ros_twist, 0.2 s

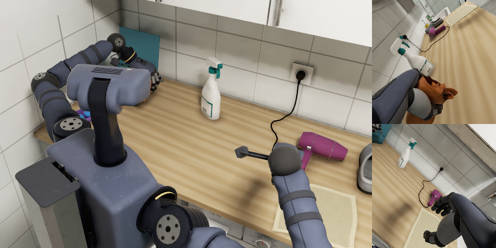R 415 -249 234, 21 10 -97, 87 43 23, 50, tips 15 14 124, 21 79 125, 4 79 125, -12 80 121, -28 81 110. L 518 436 148, 6 -3 -100, -61 79 -6, 22, tips 15 -23 124, 21 -60 126, 4 -60 125, -13 -56 122, -27 -98 105. Base. Camera -316 -625 980, 56 57 -60, 71 -70 1

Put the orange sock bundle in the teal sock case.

right_twist: {linear: {x: 0.000, y: 0.000, z: 0.000}, angular: {x: 0.00, y: 0.00, z: 0.00}}
right_gripper: {position: 0.050}
right_thumb: {thumb_x: 0.000, thumb_y: 0.000, thumb_z: 0.000}
right_index: {index_x: 0.000, index_y: 0.000, index_z: 0.000}
right_middle: {middle_x: 0.000, middle_y: 0.000, middle_z: 0.000}
right_ring: {ring_x: 0.000, ring_y: 0.000, ring_z: 0.000}
right_little: {little_x: 0.000, little_y: 0.000, little_z: 0.000}
left_twist: {linear: {x: 0.024, y: 0.110, z: 0.039}, angular: {x: -0.05, y: -0.11, z: 0.71}}
left_gripper: {position: 0.020}
left_thumb: {thumb_x: 0.000, thumb_y: 0.000, thumb_z: 0.000}
left_index: {index_x: 0.000, index_y: 0.000, index_z: 0.000}
left_middle: {middle_x: 0.000, middle_y: 0.000, middle_z: 0.000}
left_ring: {ring_x: 0.000, ring_y: 0.000, ring_z: 0.000}
left_little: {little_x: 0.002, little_y: 0.014, little_z: 0.012}
cmd_vel: {linear: {x: 0.000, y: 0.000}, angular: {z: 0.00}}
